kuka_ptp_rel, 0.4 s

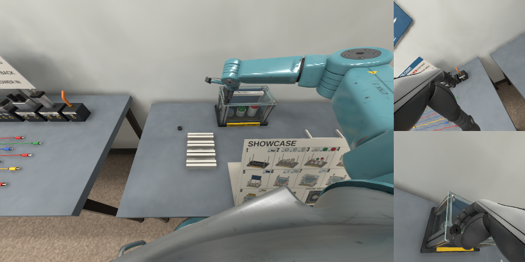R joints 96 48 -106 91 52 -77 99, 577 -351 966, 0 1 -100, 68 -73 0, 19, tips 14 29 124, 23 63 124, 6 62 124. L joints 67 70 -18 118 77 -105 34, 423 377 1213, 0 0 -100, -100 0 0, 96, tips 15 12 123, 21 -106 124, 4 -106 125. Torso joints 342. Base. Head -20 52. Camera 126 -25 1391, 58 -21 -79, -34 -94 0

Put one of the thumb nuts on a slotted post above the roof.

R: PTP_REL {A1 -3.91, A2 -16.32, A3 5.49, A4 -27.26, A5 11.99, A6 -21.68, A7 26.87}
R: GRIP(4.0)
L: PTP_REL {A1 0.25, A2 -0.04, A3 0.03, A4 0.01, A5 0.10, A6 -0.21, A7 0.04}
SET_torso({t1 -0.9})
